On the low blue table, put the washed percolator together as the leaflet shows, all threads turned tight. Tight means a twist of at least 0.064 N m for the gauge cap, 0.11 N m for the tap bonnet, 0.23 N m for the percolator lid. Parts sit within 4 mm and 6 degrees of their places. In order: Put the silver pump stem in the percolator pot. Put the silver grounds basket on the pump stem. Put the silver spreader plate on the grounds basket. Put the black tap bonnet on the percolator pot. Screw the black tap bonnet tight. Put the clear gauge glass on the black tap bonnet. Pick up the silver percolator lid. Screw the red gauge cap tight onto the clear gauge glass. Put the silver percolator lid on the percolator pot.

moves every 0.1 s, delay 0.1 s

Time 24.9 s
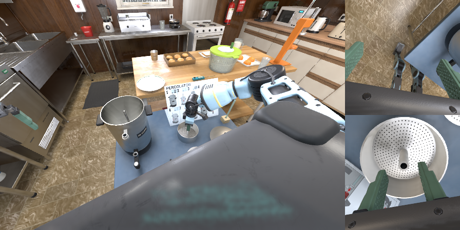C547 R529659363500600500475500403045e583556335 L375581297500600500571500570110e368529220 E473547

R498508499
R498516499
R498521500
R499525499500499500500
R499524500
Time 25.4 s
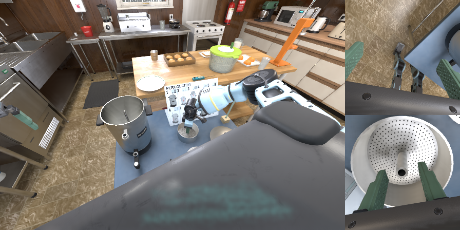C547 R528667362500600500475500403045e580560335 L375581297500600500571500570110e368530220 E473547

R500518500
R500511500
R500505500
hold
hold
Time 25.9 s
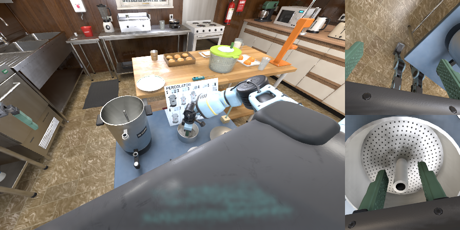C547 R528674362500600500476500403045e577566335 L375581297500600500571500570110e368529220 E473547

R500500500500500500460
R500500500500500500460
R500500500500500500460
hold
hold
hold
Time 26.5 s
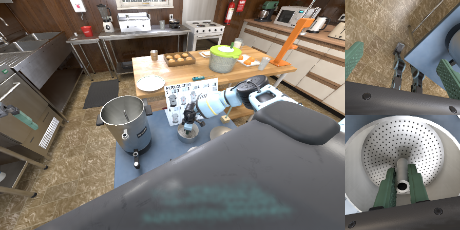C547 R528674362500600500476500403017e577566335 L375581297500600500571500570110e368530220 E473547

hold
hold
R500492500
R500482500
R498468501
R496457500e512473501
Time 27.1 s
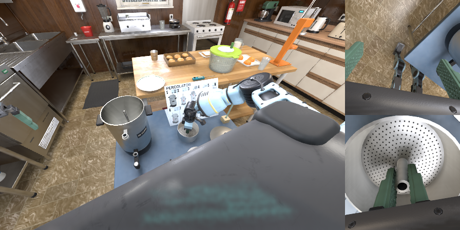C547 R528666362500600500476500403017e580561335 L375581297500600500571500570110e368529220 E473547

R493449499e511470501
R492448499e510472499
R489448499e508474499
R487448499e505475499
R486450498499501500500e502477499
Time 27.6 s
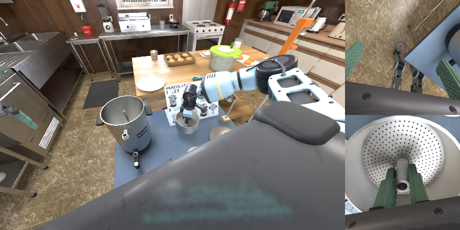C547 R524641362500600500476500403017e584548335 L375581297500600500571500570110e368529220 E473547

R484448499e500477498
R483449498e496478499
R481451497e493479500
R478452496e490479500
R476452496e486479500
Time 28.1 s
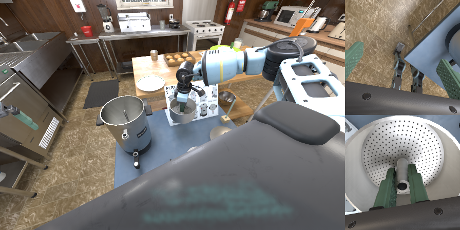C547 R514614361500600500476500403017e583536334 L375581297500600499571500570110e368530220 E473547

R473453496e482479500
R470457494e478480501
R466460493500500501500e474481501
R464463492e471482500
R460465491
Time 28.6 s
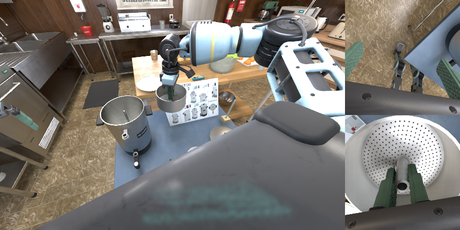C547 R498590358500600500476500403017e573525335 L375581297500600499571500570110e368530220 E473547

R457471489
R454476488
R452481488
R450487488
R449493488
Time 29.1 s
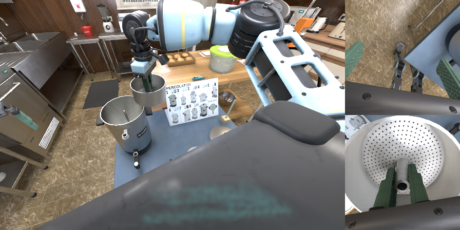C547 R471576352500600500476500403017e546518332 L375581297500600500571500570110e368530220 E473547

R449501488
R450508489
R455518491
R463525493
R477527497
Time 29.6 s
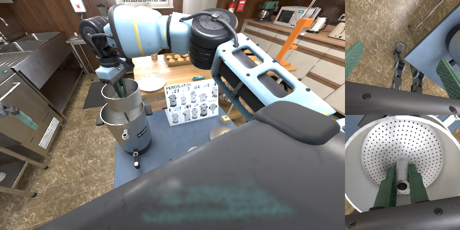C547 R446582346500600500476500403017e520525326 L375581297500600500571500570110e368530220 E473547

R489524499e488510497
R497520501
R500517501
R501510500
hold
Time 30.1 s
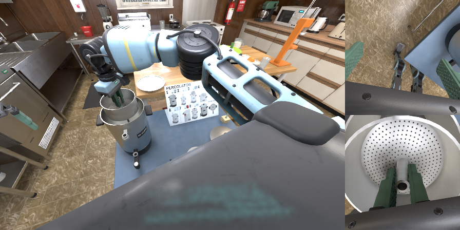C547 R443592345499600500476500403017e517530325 L375581297500600500571500570110e368529220 E473547

hold
hold
R500501501
R500503501
R500504500
R501504500
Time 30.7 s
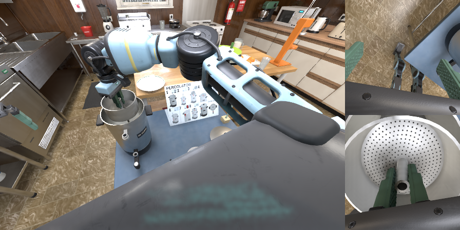C547 R443593346500600500476500403017e517530325 L375581297500600500571500570110e368530220 E473547

R501505500
R500505500
R500505500
R500504500
R500504500
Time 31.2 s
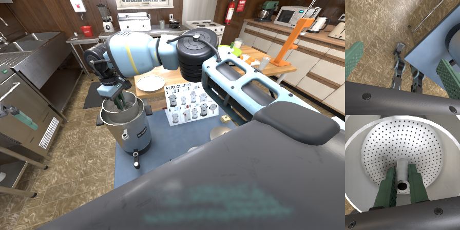C547 R443596346500600500476500403017e517531326 L375581297500600500571500570110e368529220 E473547

R500504500
hold
hold
hold
R500505500
R500513500
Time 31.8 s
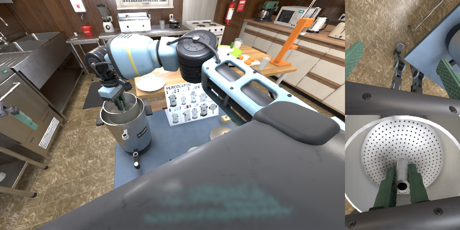C547 R443598346499600500476500403017e517532326 L375581297500600500571500570110e368529220 E473547

R500525500
R499534500
R500536501
R500531501
R500521500
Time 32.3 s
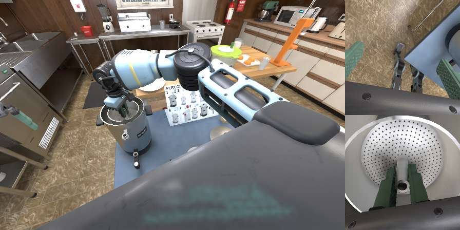C547 R443613346500600500476500403017e516542326 L375581297500600500571500570110e368529220 E473547

R500513500
R500506500
hold
hold
hold
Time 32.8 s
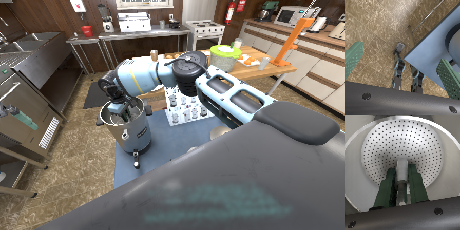C547 R443618346499600500476500403017e515544326 L375581297500600500571500570110e368529220 E473547

R500500500500500500527
hold
hold
hold
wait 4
R500492500
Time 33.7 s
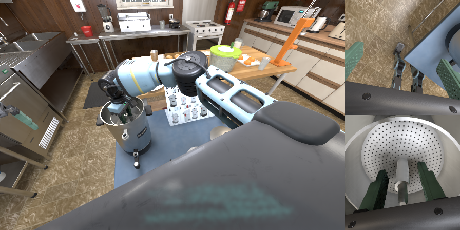C547 R443618346499600500476500403044e515544326 L375581297500600500571500570110e368529220 E473547

R500483500
R500474500
R500469499
R501467499
R504467499
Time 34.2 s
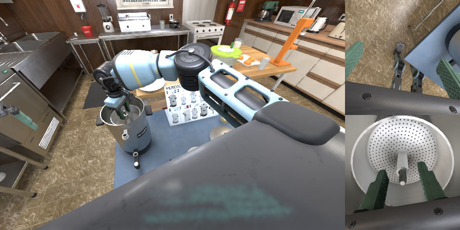C547 R443608346499600500476500403044e517538326 L375581297500600500571500570110e368529220 E473547

R514465496
R527465493e531470508
R540472490
R547483487
R550499486
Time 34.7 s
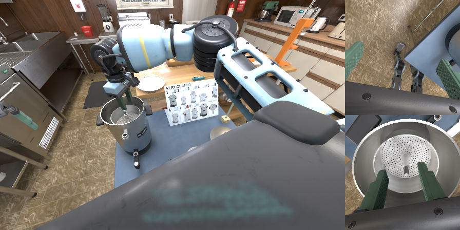C547 R454590343499600501476500403044e530525330 L375581297500600500571500570110e368529220 E473547

R549511487
R547522488
R544528488500500499503
R542533489
R540536490
